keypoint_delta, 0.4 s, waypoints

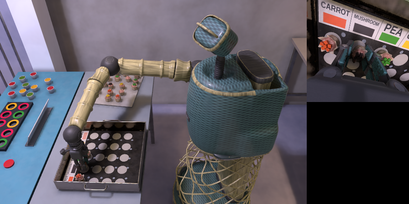R -439 1217 926, 0 100 -1, 6 1 100, 35. Base. Camera 1261, -3 65 76, 100 5 0

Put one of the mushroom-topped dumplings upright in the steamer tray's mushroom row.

R500512501499500505499501496
